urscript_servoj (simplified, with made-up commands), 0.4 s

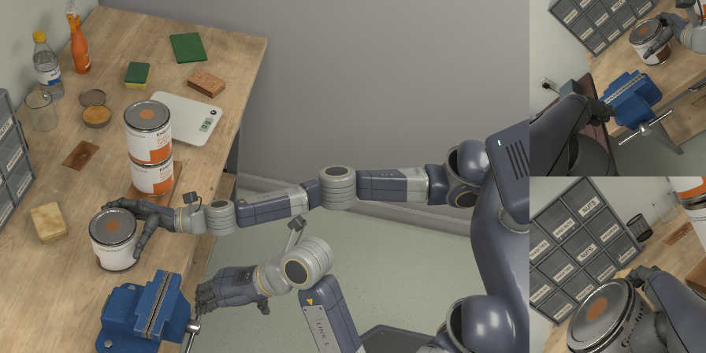R joints -14 81 -64 20 3 -24 142, 843 88 85, 65 72 -26, 74 -67 0, 96, tips 15 -29 113, 21 122 113, 4 124 113, -13 125 110, -29 119 90. L joints 47 100 -49 85 73 -102 32, 536 253 197, 0 0 -100, -100 0 0, 96, tips 15 12 123, 21 -106 124, 4 -106 125, -13 -107 122, -28 -104 102. Torso joints 429. Camera 450 780 1169, 7 -66 -75, -98 -20 8
right: servoj([-0.2370, 1.4215, -1.1162, 0.3415, 0.0585, -0.4214, 2.4819])
right: rq_move(0)
right: set_thumb([0.015, -0.029, 0.113])
right: set_index([0.021, 0.122, 0.113])
right: set_middle([0.004, 0.124, 0.113])
right: set_ring([-0.013, 0.125, 0.110])
right: set_little([-0.029, 0.119, 0.090])
left: servoj([0.8266, 1.7461, -0.8491, 1.4766, 1.2770, -1.7800, 0.5640])
left: rq_move(0)
left: set_thumb([0.015, 0.012, 0.123])
left: set_index([0.021, -0.106, 0.124])
left: set_middle([0.004, -0.106, 0.125])
left: set_ring([-0.013, -0.107, 0.122])
left: set_little([-0.028, -0.104, 0.102])
set_torso([0.429])

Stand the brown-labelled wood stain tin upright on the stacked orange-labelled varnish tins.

right: servoj([-0.3022, 1.4428, -1.1118, 0.2033, 0.0497, -0.3491, 2.4975])
right: set_thumb([0.015, -0.030, 0.112])
right: set_index([0.021, 0.123, 0.112])
right: set_little([-0.030, 0.121, 0.088])
